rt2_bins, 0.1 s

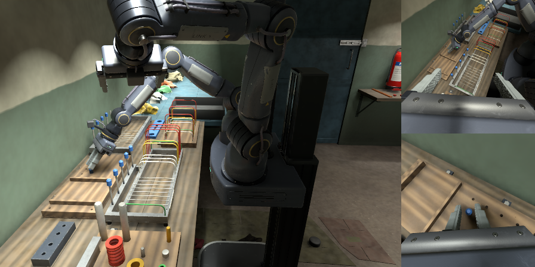R 653 53 916, 51 38 -77, 59 -80 0, 27. L 363 350 1308, 28 -71 -64, -93 -37 0, 110. Base. Camera 180 951 1445, 4 -92 -39, -100 -4 0

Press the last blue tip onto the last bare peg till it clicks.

0 128 128 123 128 128 128 193 128 128 128 128 128 128 0 128 128 128
